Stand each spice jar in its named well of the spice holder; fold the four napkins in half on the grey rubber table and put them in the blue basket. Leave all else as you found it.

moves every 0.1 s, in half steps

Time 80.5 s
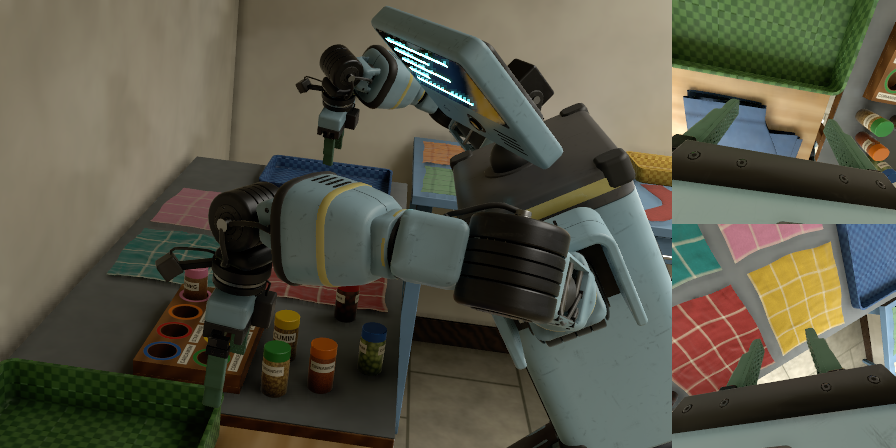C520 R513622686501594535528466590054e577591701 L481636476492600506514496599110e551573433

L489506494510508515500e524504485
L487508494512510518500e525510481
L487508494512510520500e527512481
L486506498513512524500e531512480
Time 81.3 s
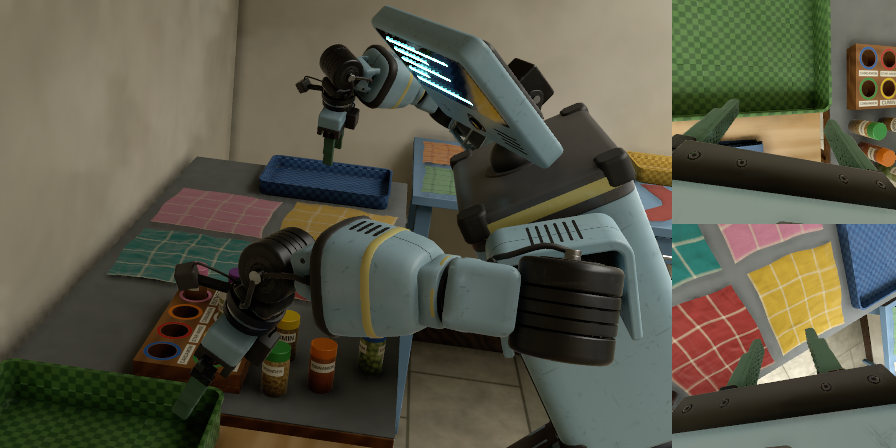C520 R513621686501594535528466590054e577591701 L475639475463589526534486593110e563579424

L482496514515518536500e531534478
L480492515515518542500e531540478
L478484517512520548500e531544478
L470472514505520555500e527548479
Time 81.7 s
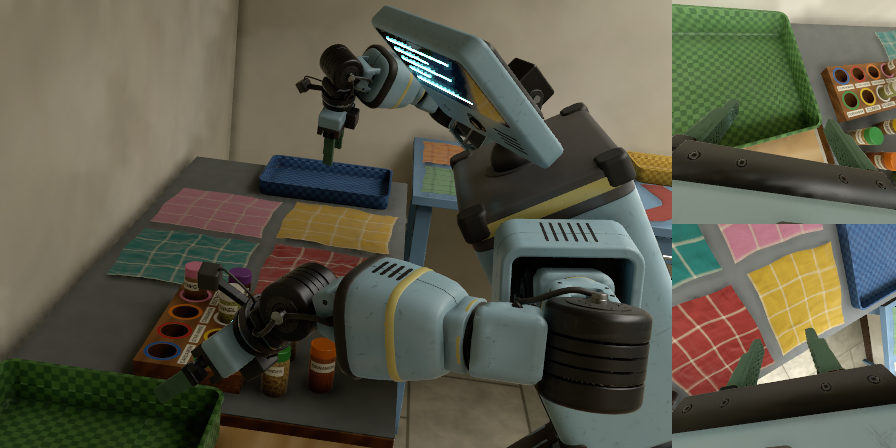C520 R513621686501594535528466590054e577591701 L471637478443571542550490586110e570587420

L464460509498520562500e525554481
L462448509491520569500
L466438512484520575500e510560489
L474432517480520574500e503560492
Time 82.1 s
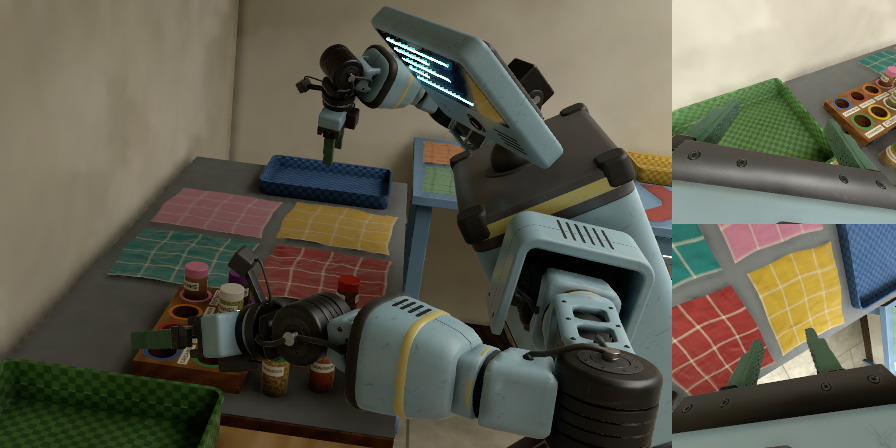C520 R513621686501594535528466590054e577591701 L462624480420535550560529575110e574599416

L482428528480520576500e497560496
L493426539480522578500
L507424553477522580500
L519420567477524582500
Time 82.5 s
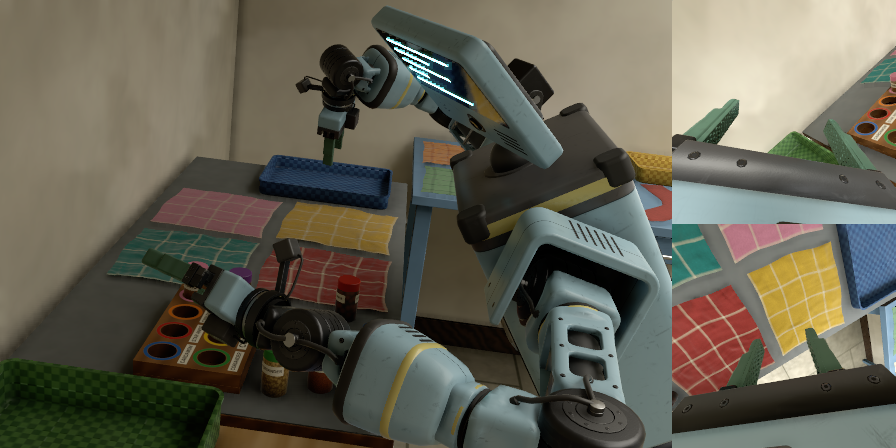C520 R513622686501594535528466590054e577591701 L462608490421496561541571558110e572612416

L534422577477524582500
L552420592476526590500e460548515
L568432598478528590500e455546518
L578444595479526586500e453536520
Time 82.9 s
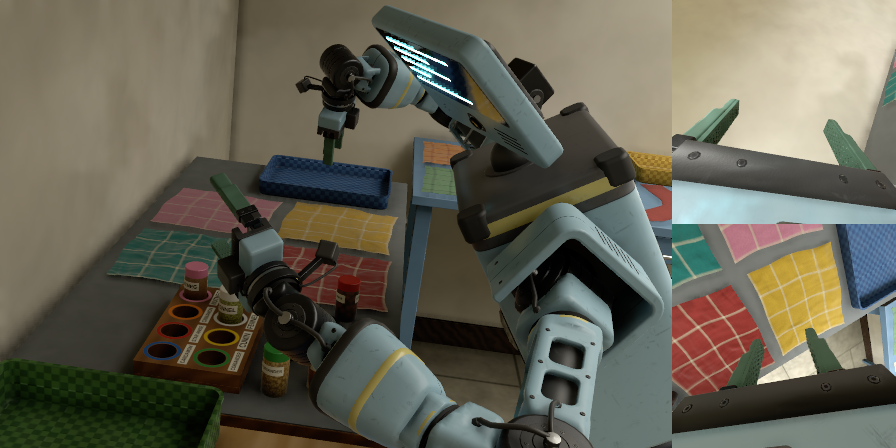C520 R513621686501594535528466590054e577591701 L474592509448464577495592540110e564622419

L590458597479526586500e451528522
L599470594479526586500e446522527
L603482590480528586500e444516529
L606498587480530586500e441510531
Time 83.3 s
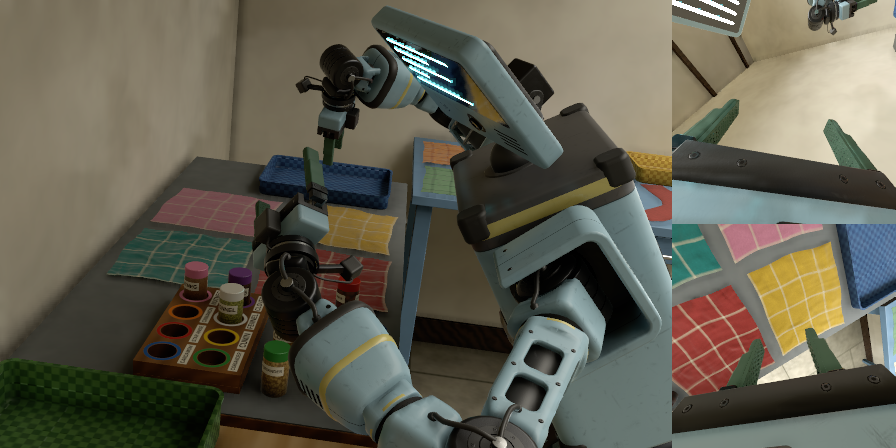C520 R513621686501594535528466590054e577591701 L492587527486456589451581532110e552627424

L608514581480530586500e441506535
L607530573480532586500e443496533
L604544564481534584500e443488535
L594556555481534582500e445484537
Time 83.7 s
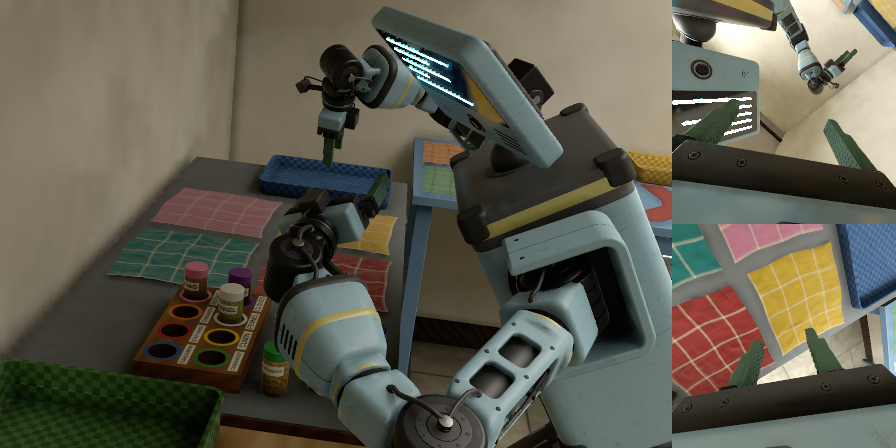C520 R513622686501594535528466590054e577591701 L518594545536479591417537541110e540627432

L585568546481536580500e447478537
L572576536482536578500e449472538
L557580524480536576500e453470538
L543582514478536574500e457466539
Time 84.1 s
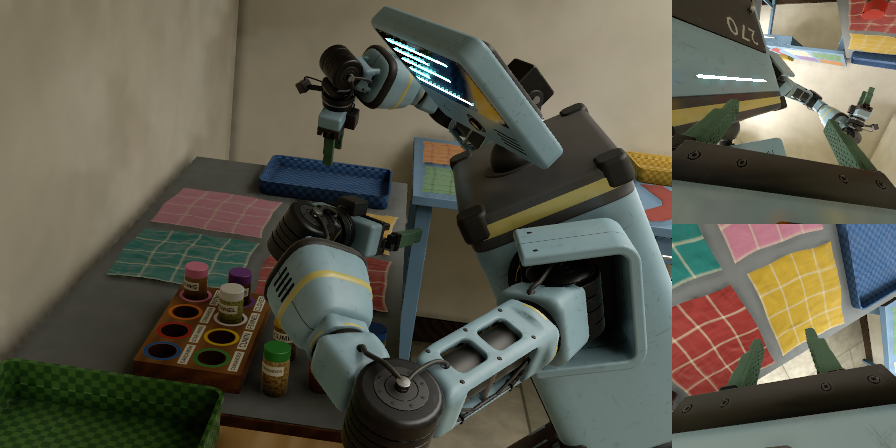C520 R513622686501594535527466590054e577591701 L532608551558514580419499559110e529622440

L527582508479536570500e461462535
L514580500479536566500e462460539
L501574494477536564500e467458534
L489566489476532559500e471458536
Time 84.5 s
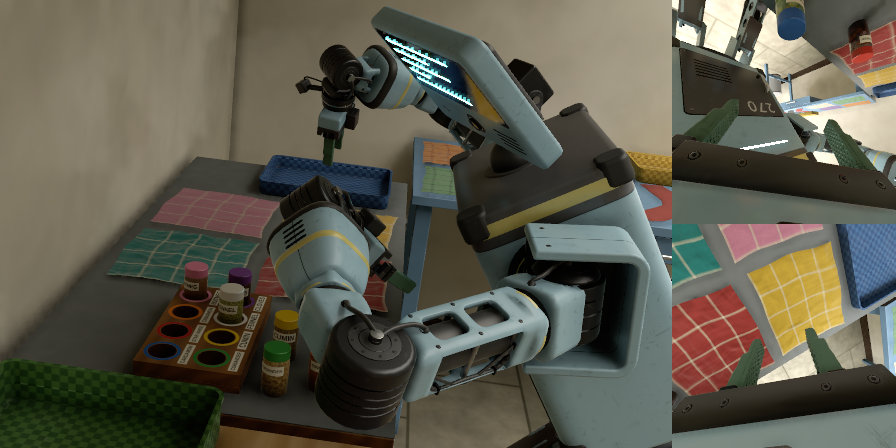C520 R513621686501594535528466590054e577591701 L535627551558561555450474582110e521614448

L480558485477530555500e475458535
L472552482477530551500e480460532
L466542479478528547500e484460530
L464534479478526545500e486460530
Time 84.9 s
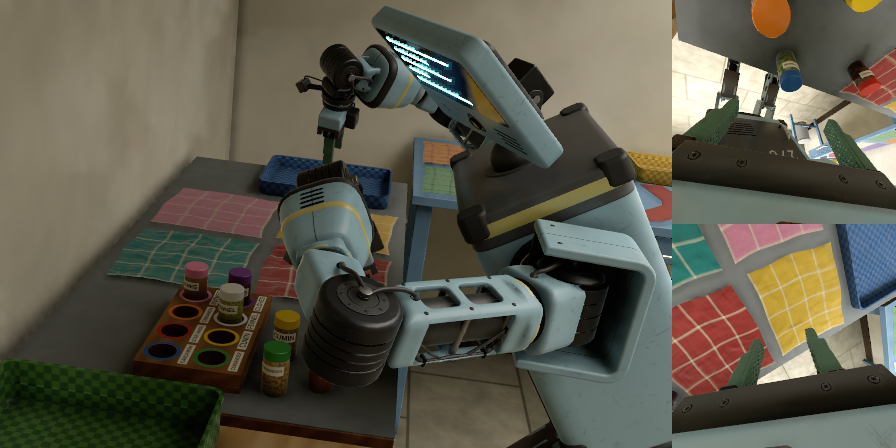C520 R513621686501594535528466590054e577591701 L529638547539587531479476595110e516605455

L462526481478522542500e488464529
L462516483479520538500e490462527
L462510483481518534500e493468525
L466508485482514528500e496470518
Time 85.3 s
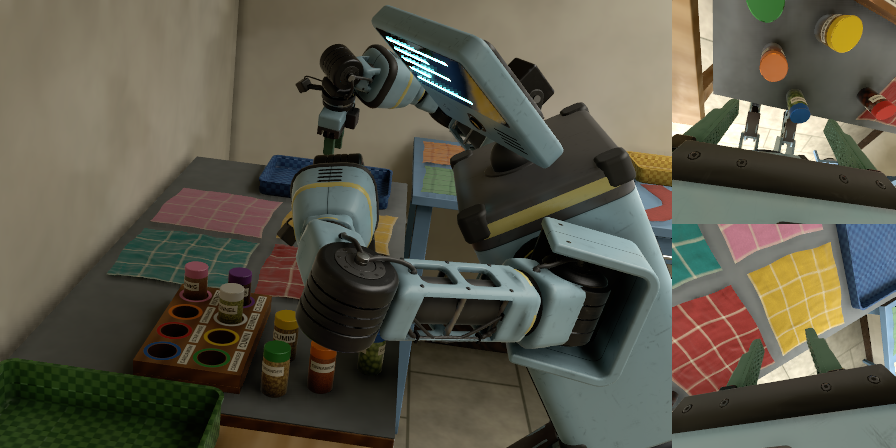C520 R513621686501594535528466590054e577591701 L521641544518598513499487599110e514598460

L470504486485512524500
R500500500 L471500488487512522500
L477498491489510519500
L483500494490506513500
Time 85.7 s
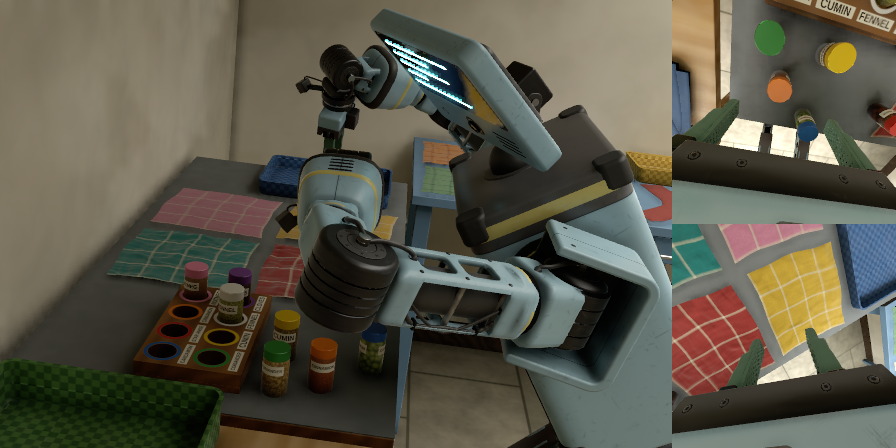C520 R513622686501594535528466590054e577592701 L516642541503600503508497600110e514593463

L489498494493504509500
L492498497
hold
hold
hold
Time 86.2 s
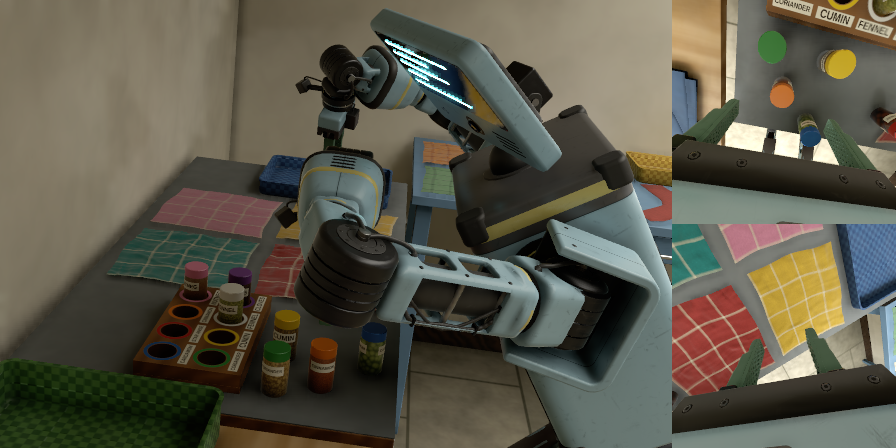C520 R513622686501594535527466590054e577592701 L514641541500600500509500600110e514592464

L500510500500500500495
L502522498
L502536498500500502495
L502544498
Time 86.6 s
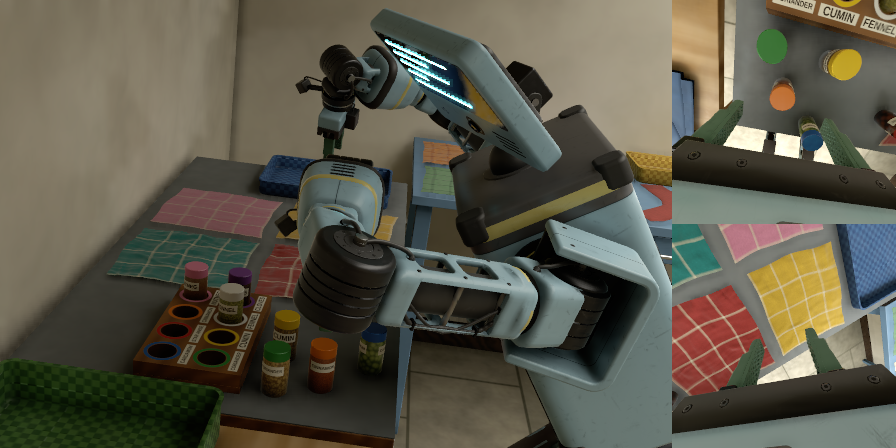C520 R513622686501594535528466590054e577592701 L514645540500600500509500600100e513595464

L500546498500502500495
L500546498
L500546498500500500495
L500548498
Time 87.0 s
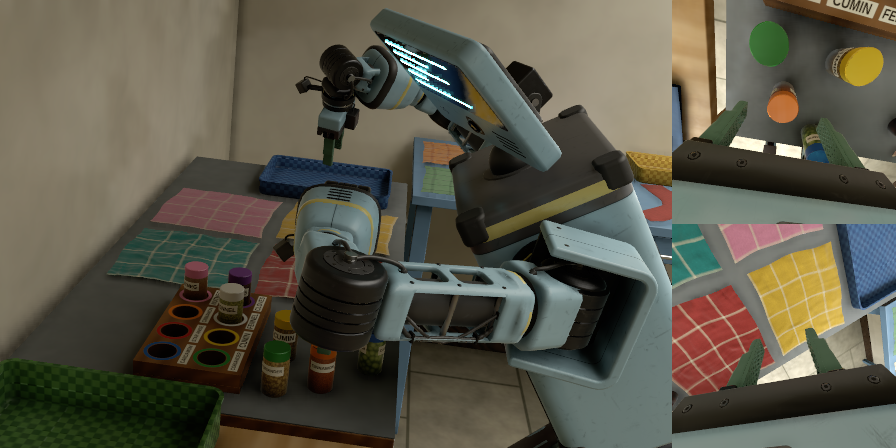C520 R513622686501594535528466590054e577592701 L515656540500600500510500599090e512601464

L500542500500500500495e498514500
L500536500e498514498
L500524500500500500495e498514498
L500516500e500506502
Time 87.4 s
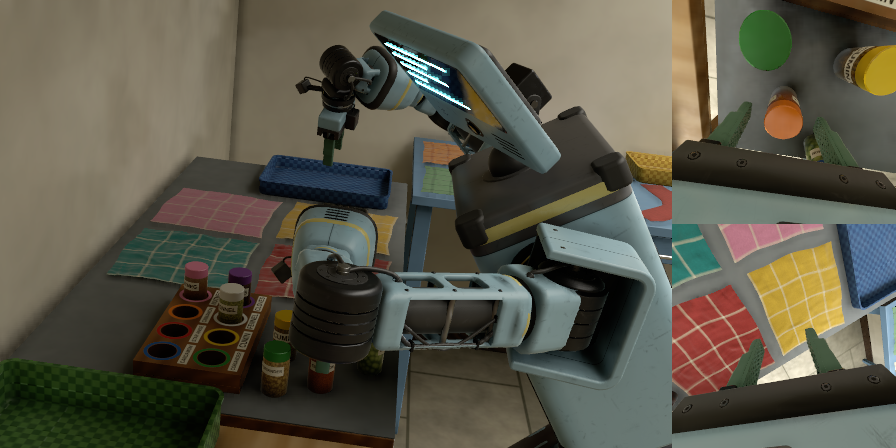C520 R513622686501594535527466590054e577592701 L515664540500600500510500600080e512604464

L500504500500500502495
L500502500
L502504500500500500495
hold
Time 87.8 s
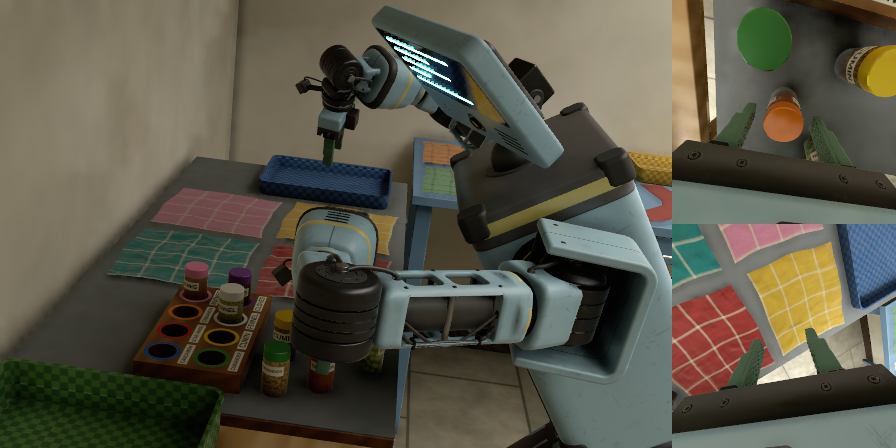C520 R513622686501594535528466590054e577591701 L515665540499600500510500600070e512604464

L500498500500500500495
hold
L500500500500500500495
hold
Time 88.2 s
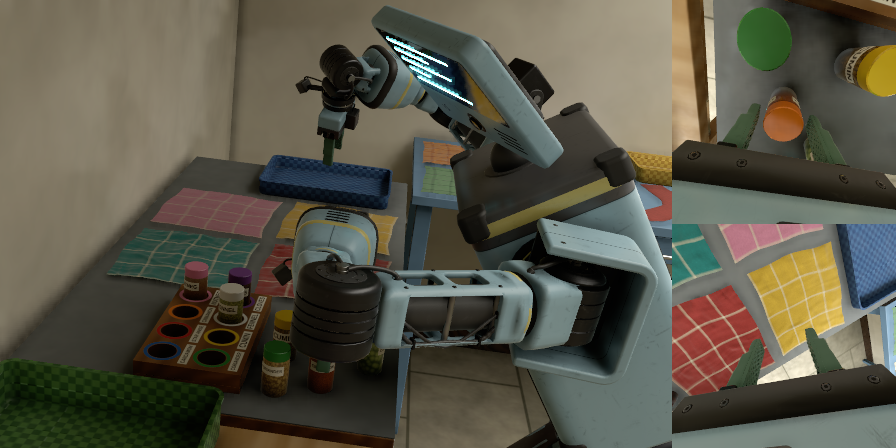C520 R513622686501594535528466590054e577591701 L515665540499600500510500600060e512604464

L500500500500500500495
hold
L500500500500500500495
hold
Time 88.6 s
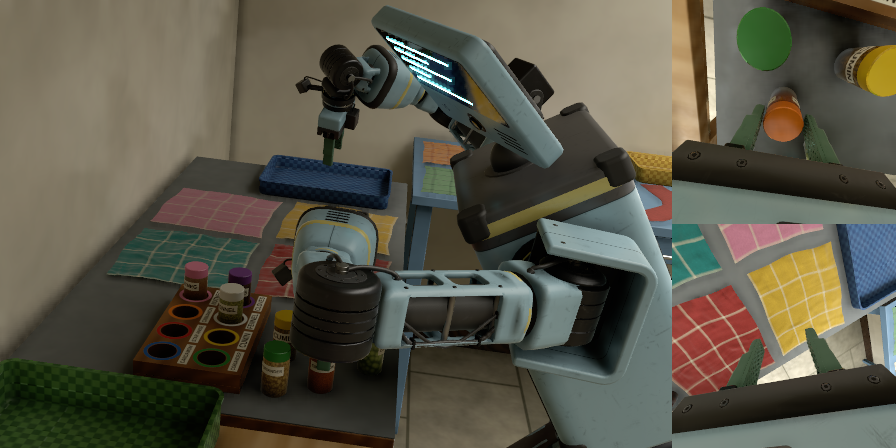C520 R513622686501594535528466590054e577591701 L515665540499600500510500600050e512604464

L500500500500500500495
hold
L500500500500500500495
hold
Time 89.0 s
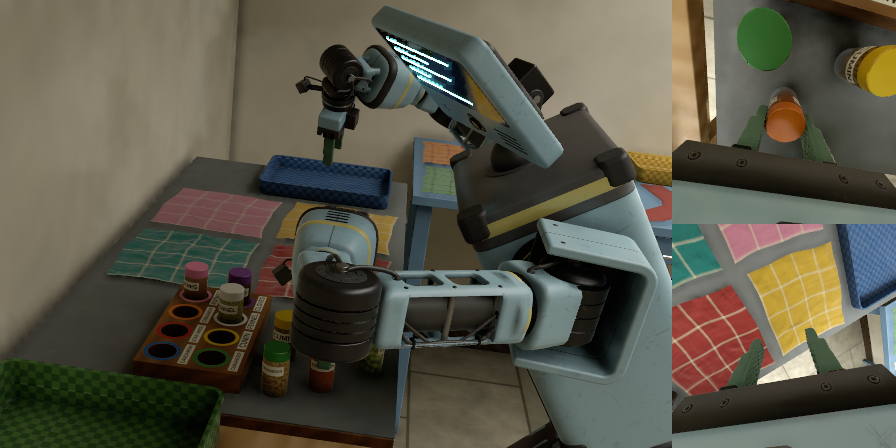C520 R513622686501594535528466590054e577591701 L515665540499600500510500600042e512604464

L500500500500500500495
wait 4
L500492500
L500482500
L500466500
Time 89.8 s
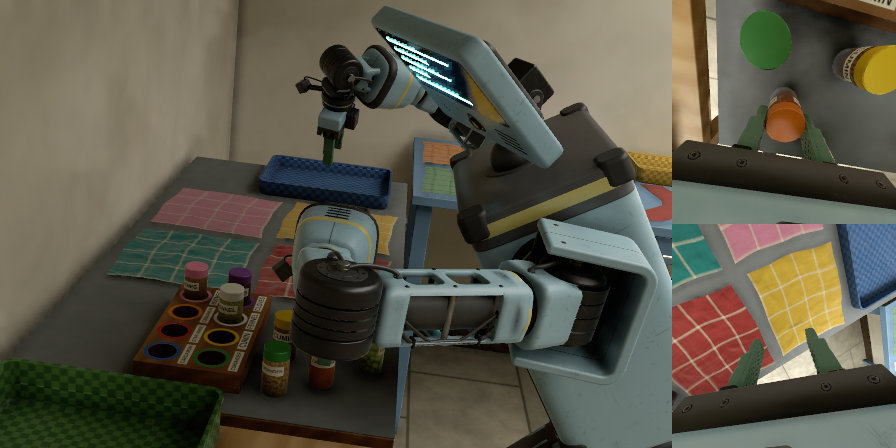C520 R513622686501594535528466590054e577591701 L515663540499600500510500600041e512603464

L500450500
L500430500
L498416500
L491412505e507448507
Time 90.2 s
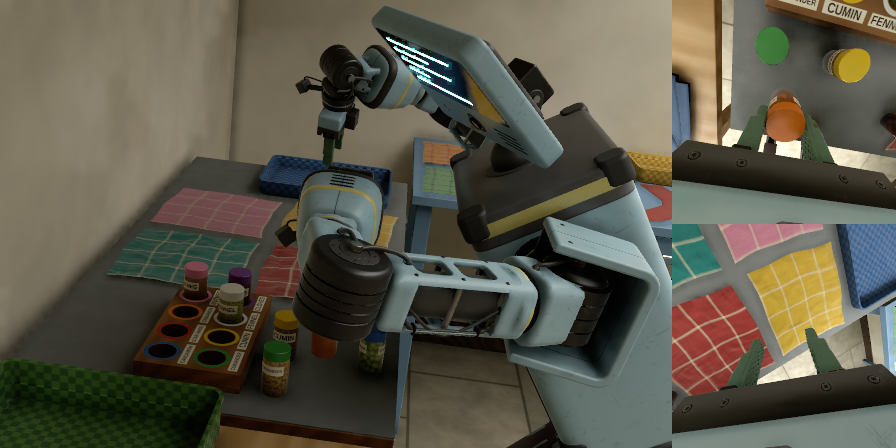C520 R513622686501594535528466590054e577591701 L514646540499600500510500600041e513596463

L482422512500500498500
L460450527
L436478540
L425496547
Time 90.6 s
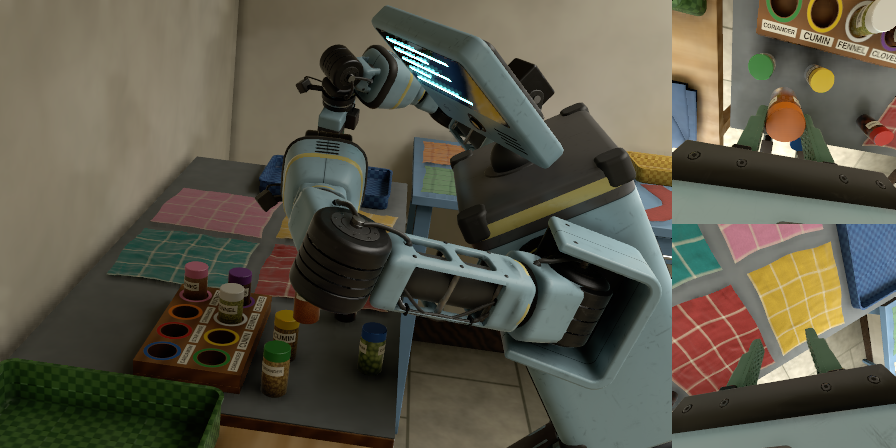C520 R513622686501594535528466590054e577591701 L504637546501600500510500600041e512591469

L423500548
L423500548
L423500548e486498561
L423500548e490494561
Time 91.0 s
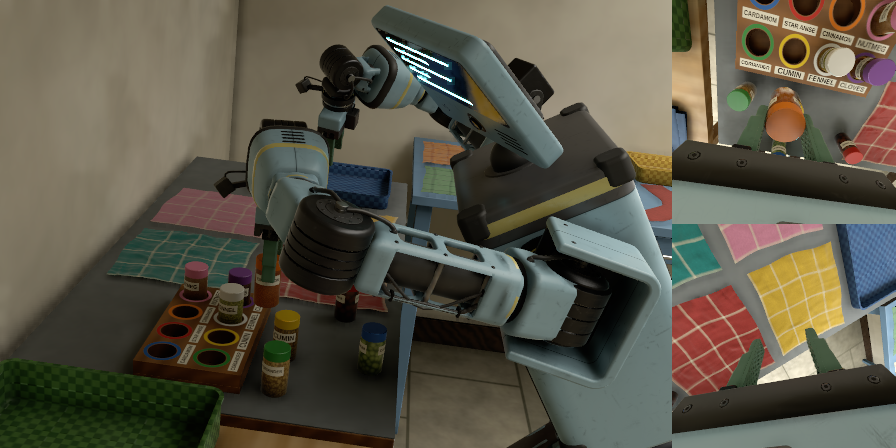C520 R513622686501594535528466590054e577591701 L488637557501600500510500600041e508591482

L423500548
L423500546
L423500546
L423500548
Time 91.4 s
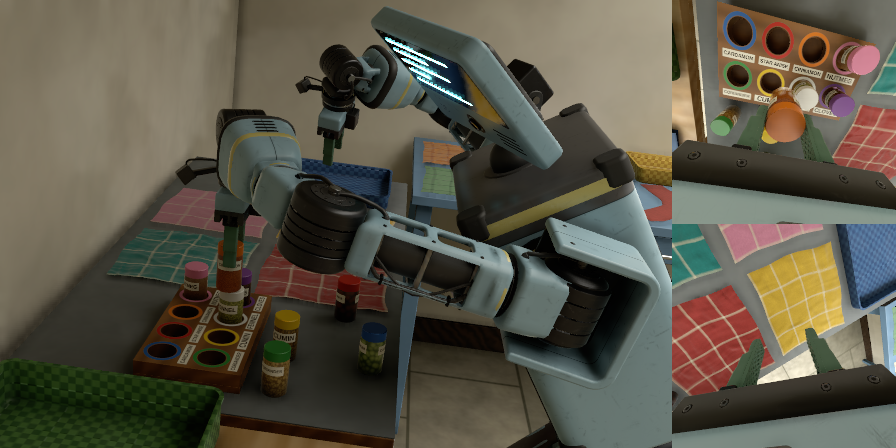C520 R513622686501594535528466590054e577591701 L471637567501600500510500600041e506592497

L425500549
L434504542
L441508535
L452520528
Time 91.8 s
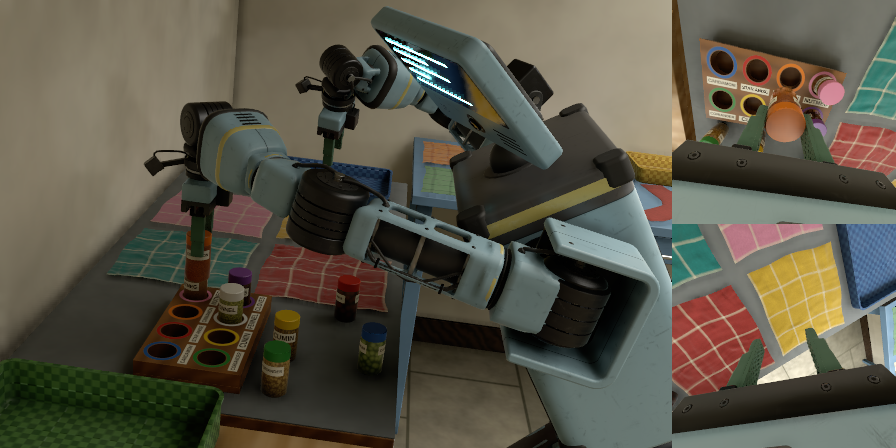C520 R513622686501594535528466590054e577591701 L457639575501600501510499600041e508594517

L467542520
L482560512
L492560503
L498546500
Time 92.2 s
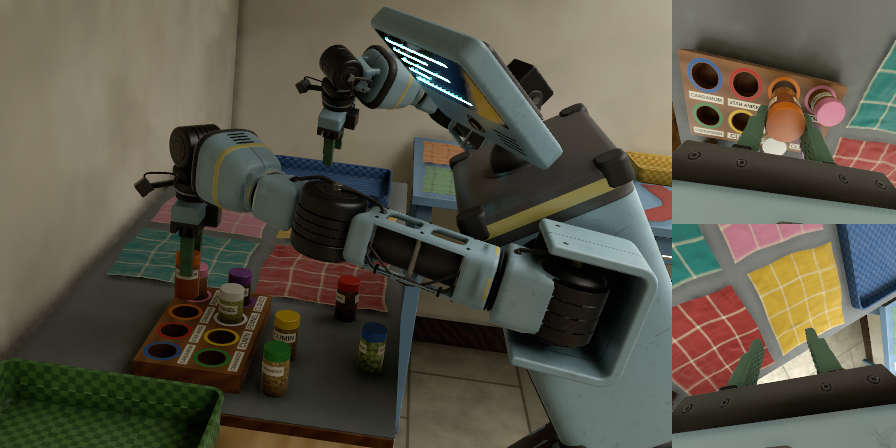C520 R513622686501594535527466590054e577591701 L454649578500600500510499600041e509600524

L500530500
L500516500
hold
hold
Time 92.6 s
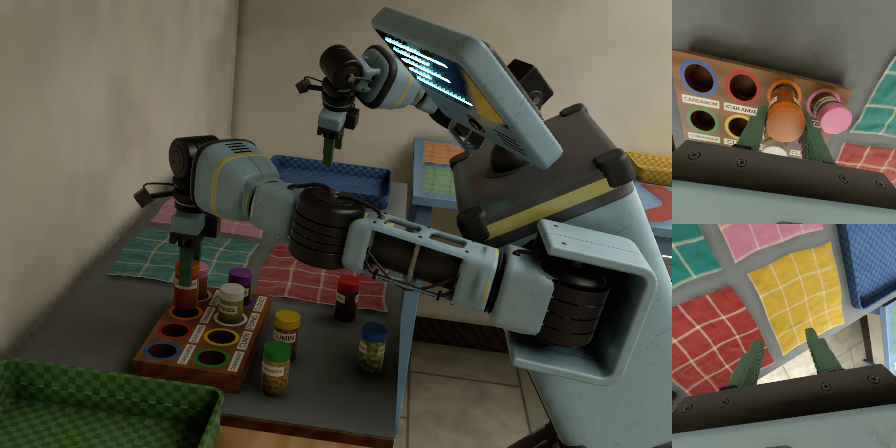C520 R513622686501594535528466590054e577591701 L454653577500600501510499600041e509602523

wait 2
L502504502498500502500
L502508502
L502512502
L500514500
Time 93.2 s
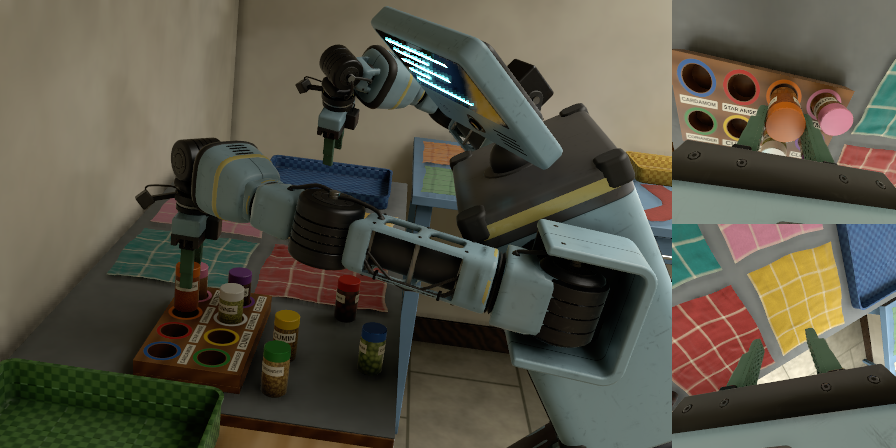C520 R513622686501594535528466590054e577591701 L454655578500600500510501600041e509603523

L500516500
L500518500
L500520500
L500520500
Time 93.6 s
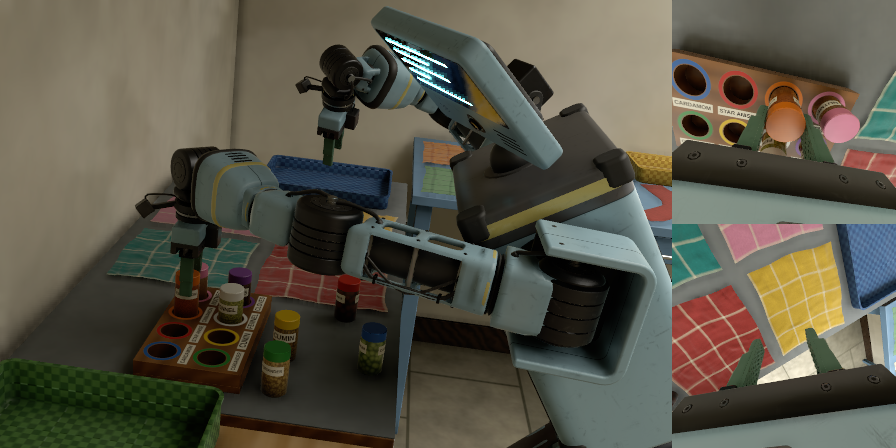C520 R513622686501594535528466590054e577591701 L454659578500600499510501600041e508605523

L500516500
L500510500
L500506500
hold
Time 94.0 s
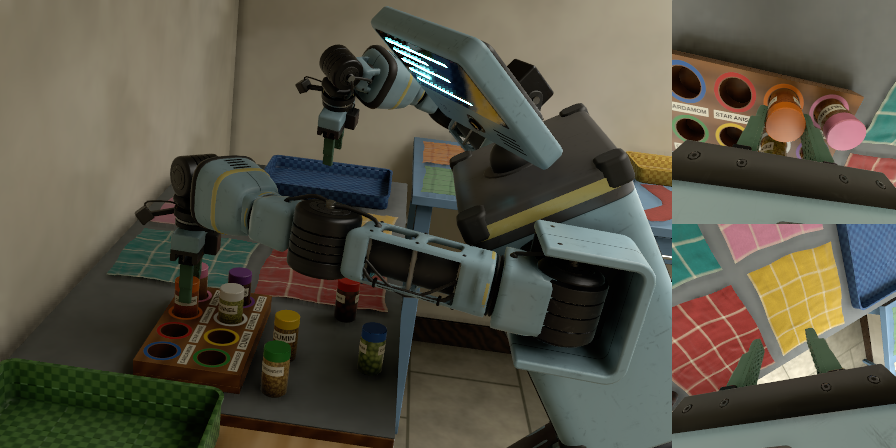C520 R513622686501594535528466590054e577591701 L454662578500600499510501600041e508606523

hold
L500500500
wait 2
L500500500500500500513
hold
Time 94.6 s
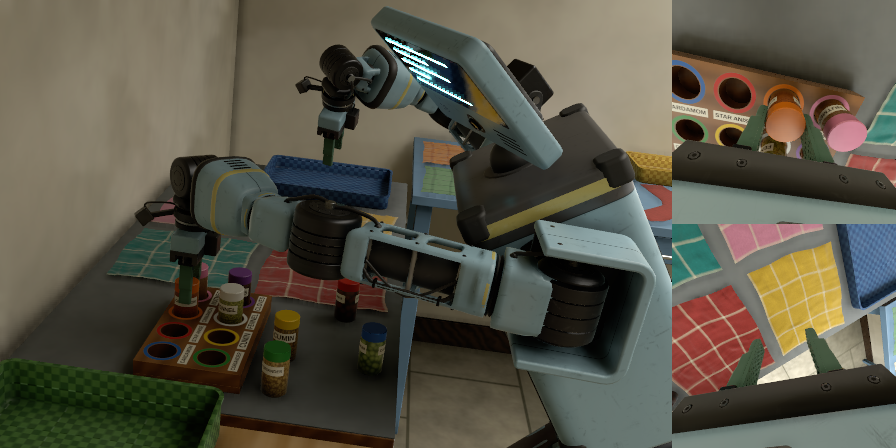C520 R513622686501594535528466590054e577591701 L454662578500600499510501600048e508606523

hold
hold
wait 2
L500490500
L500478500
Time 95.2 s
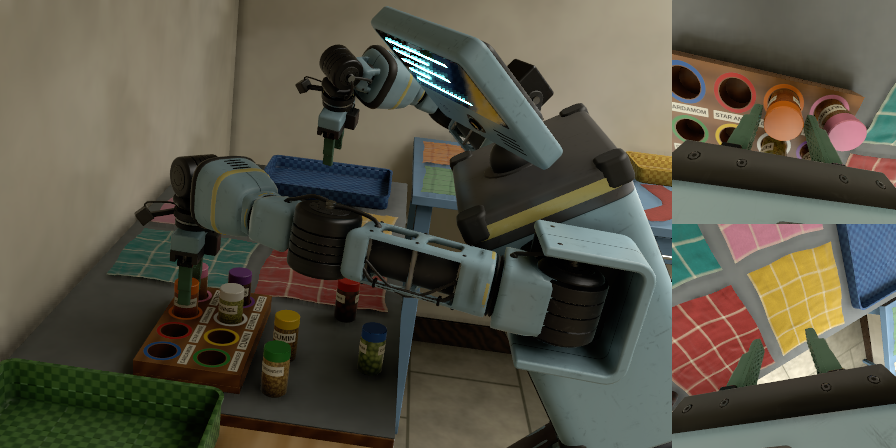C520 R513622686501594535528466590054e577591701 L454662578500600499510501600054e508606523

L502456500
L506440501
L525440507
L550454517
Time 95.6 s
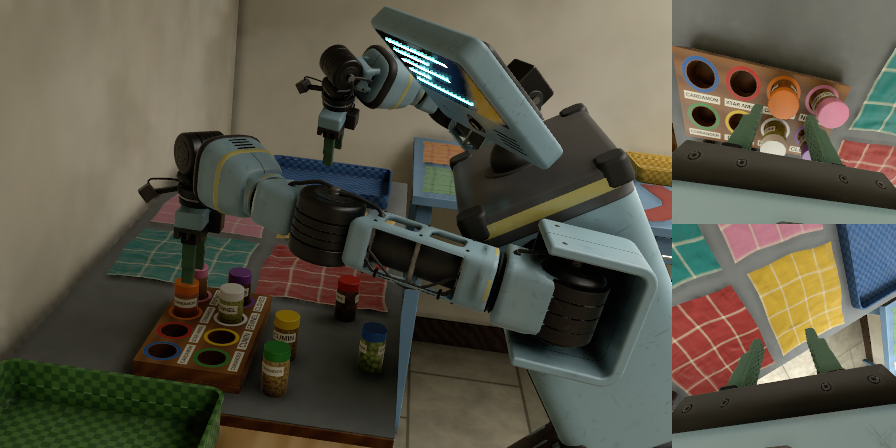C520 R513622686501594535528466590054e577591701 L456650578499600500510500600054e508600522

L572476524
L583494529500498498503
L587504532
L587506532
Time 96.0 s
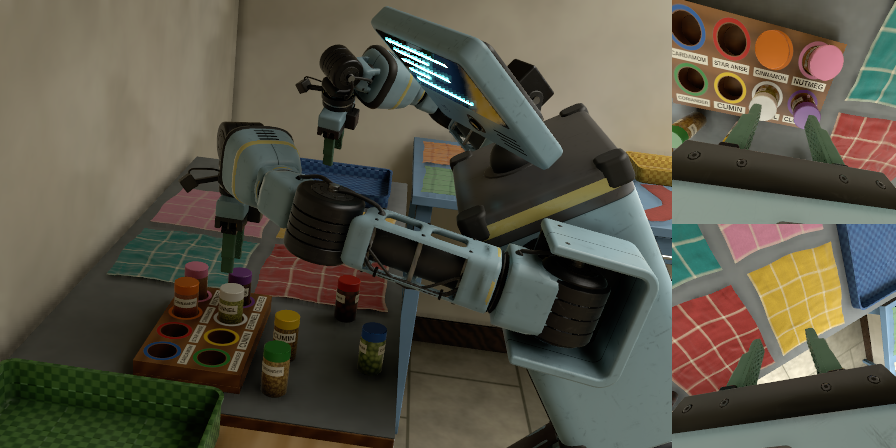C520 R513622686501594535528466590054e577591701 L473647584500600499509501600057e507597516

L589506530e499492492
L589506530e502492500
L589506532502500500500e503494508
L589508532502502500503e502498512
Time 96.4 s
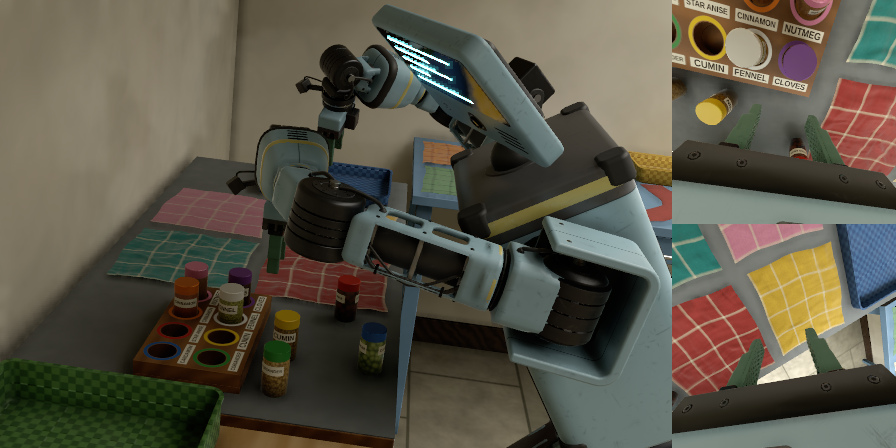C520 R513622686501594535527466590054e577591701 L493649591499600500509500600057e508596516

L587504530e506496519
L589504532500500498504e507496523
Re500500500 L589508530e510498532
L585504529
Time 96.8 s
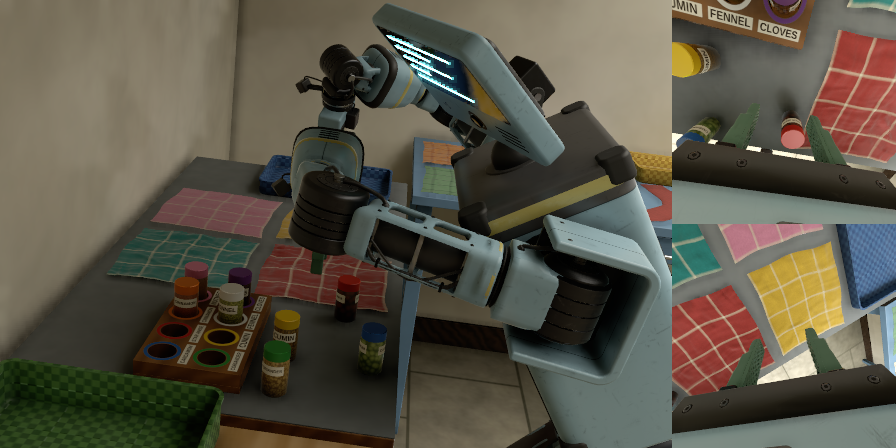C520 R513622686501594535528466590054e577590701 L511649598500600500509500600061e509595521

L573506526
L558502520
L539502513
L523500509
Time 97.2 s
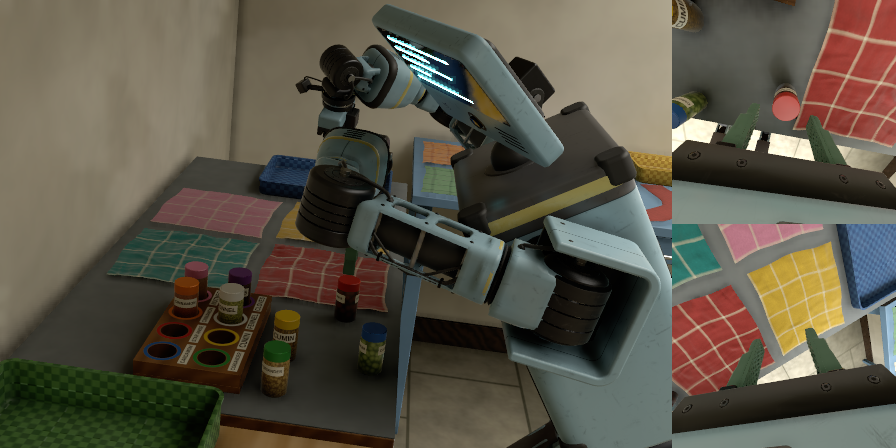C520 R513622686501594535528466590054e577590701 L524650602500600500509500600061e511595527

L510500503
hold
hold
hold
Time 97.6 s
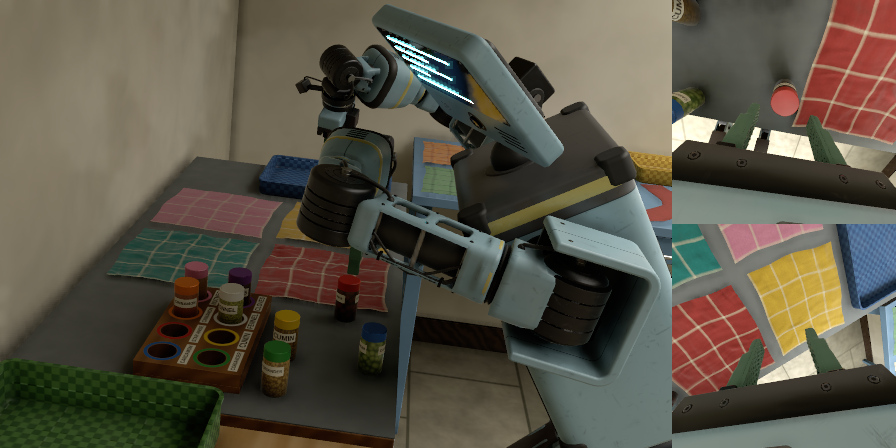C520 R513622686501594535528466590054e577590701 L526650603500600500509500600061e511595528

L498512502500500500497
L498526502
L498540502
L498548500
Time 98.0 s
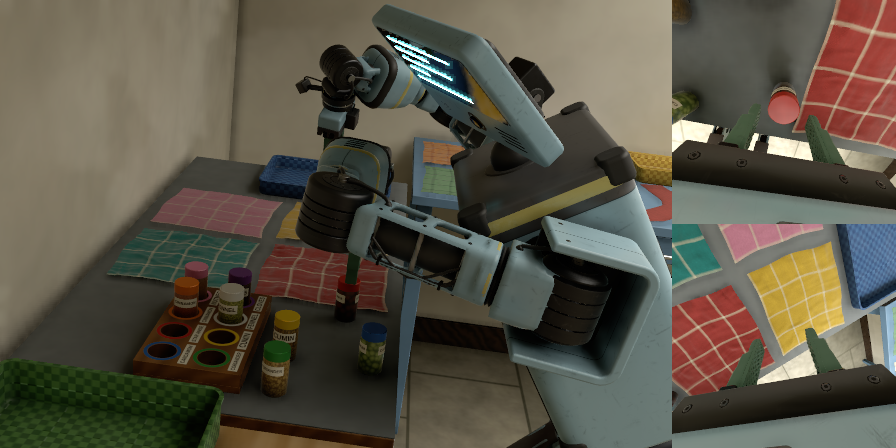C520 R513622686501594535528466590054e577590701 L525655603500600500509500600058e511597528

L498548500
L498542500
L500530500
L500518500
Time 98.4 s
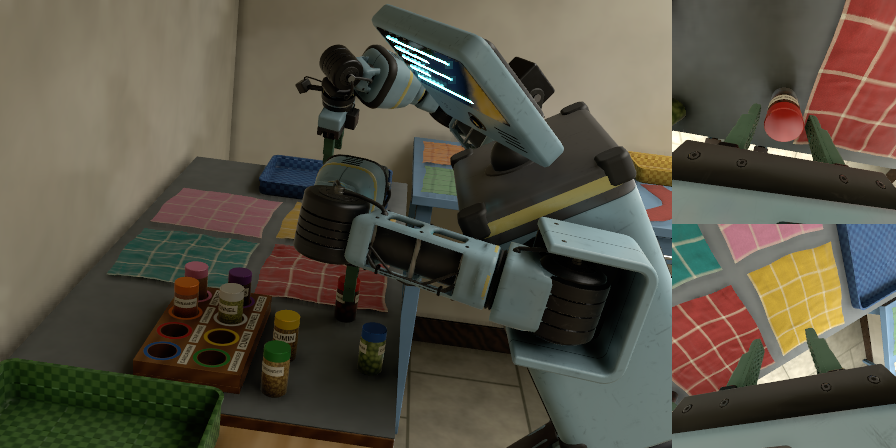C520 R513622686501594535528466590054e577590701 L525665603500600500509500600058e510602528

L500508500
hold
hold
L500498500500500500495
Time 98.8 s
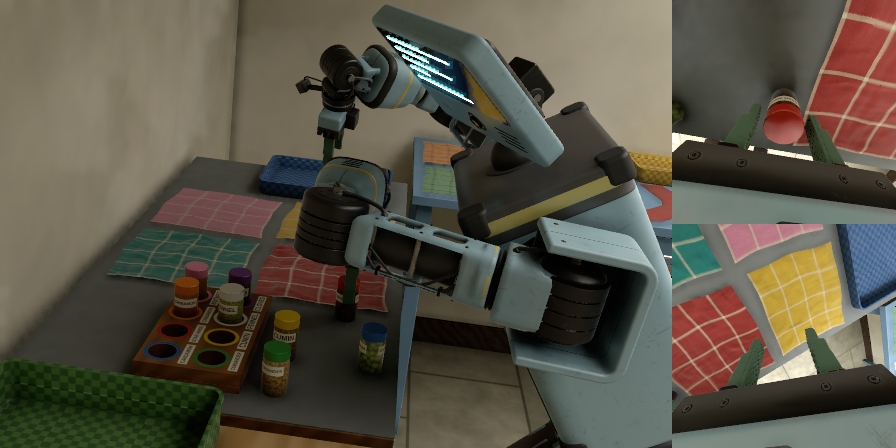C520 R513622686501594535528466590054e577590701 L525665603500600500509500600058e510603528

hold
L500500500500500500495
hold
L500500500500500500495
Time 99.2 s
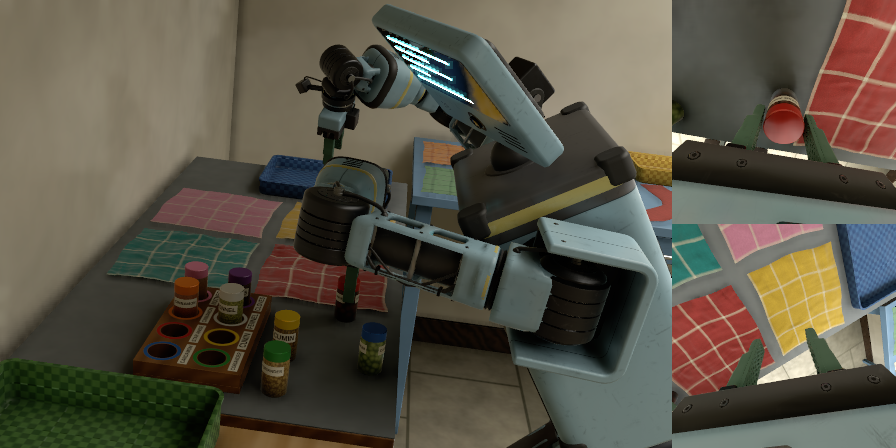C520 R513622686501594535528466590054e577590701 L525665603500600500509500600044e510603528

hold
L500500500500500500495
hold
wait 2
L500492500500500500495
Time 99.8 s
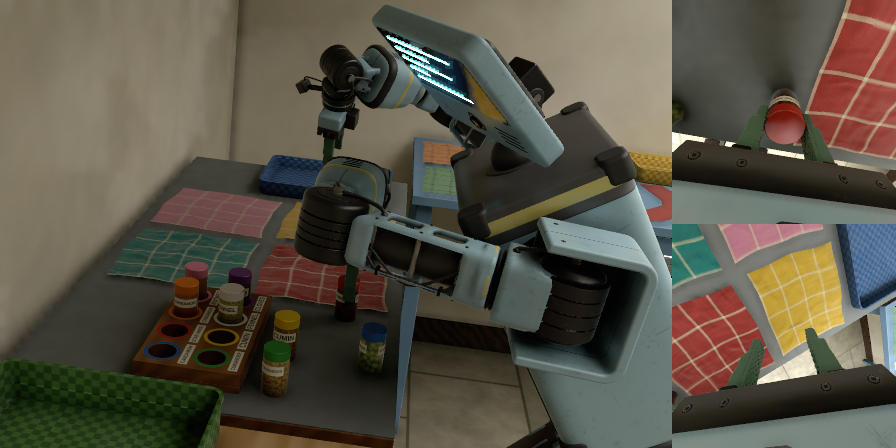C520 R513622686501594535528466590054e577590701 L525665603500600500509500600042e510603528

L500482500
L500466500
L500448500
L500428500
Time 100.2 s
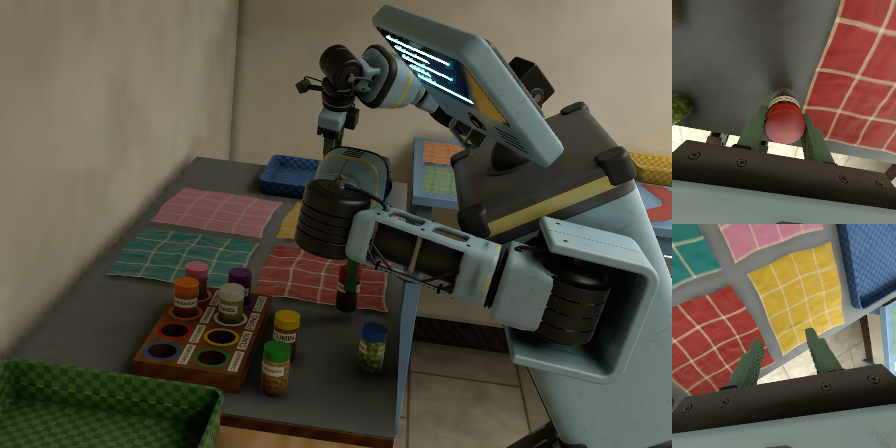C520 R513622686501594535528466590054e577590701 L525658603500600500509500600041e511599528

L500414500
L491412495
L478422487e504454482
L453452472
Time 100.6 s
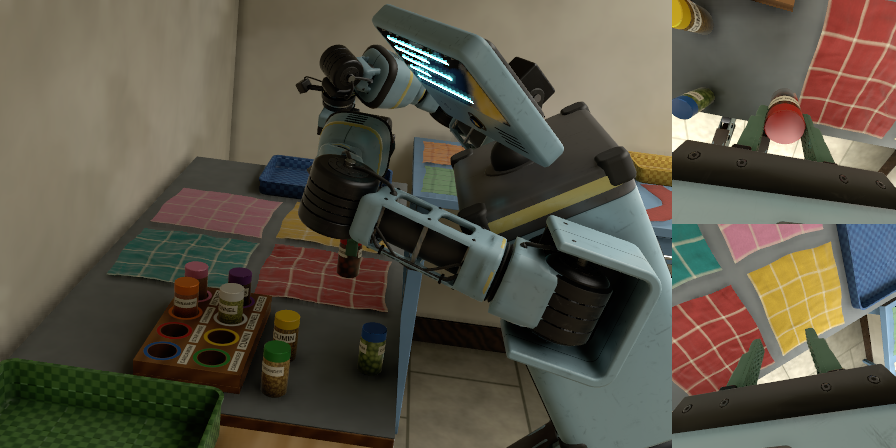C520 R513622686501594535528466590054e577590701 L523640601500600500510500600041e512590526

L431482459
L421496453
L419498453
L419500453
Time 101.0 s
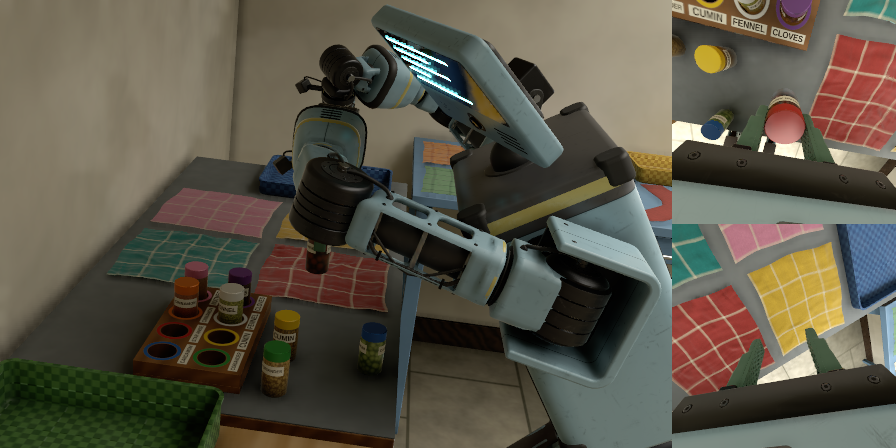C520 R513622686501594535527466590054e577591701 L507638592500600500510500600041e509590516

L419500453
L419500453
L421500453
L421500453
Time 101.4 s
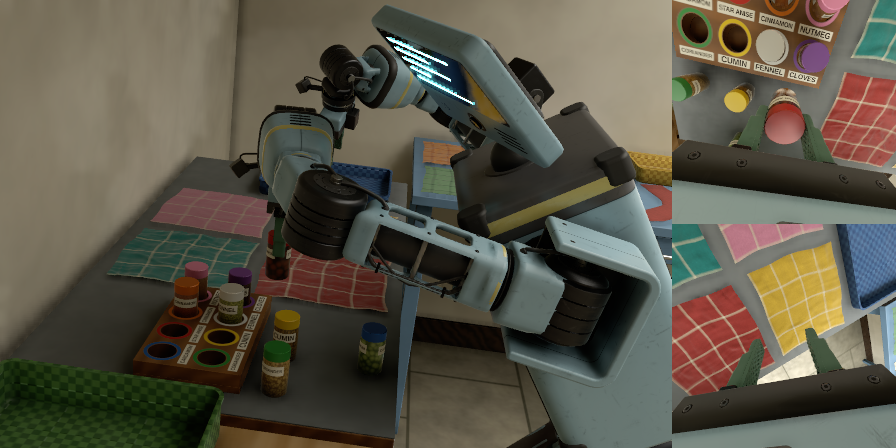C520 R513622686501594535528466590054e577591701 L490638582500600500510500600041e507592508

L419498453
L421498453
L421498453
L419498453
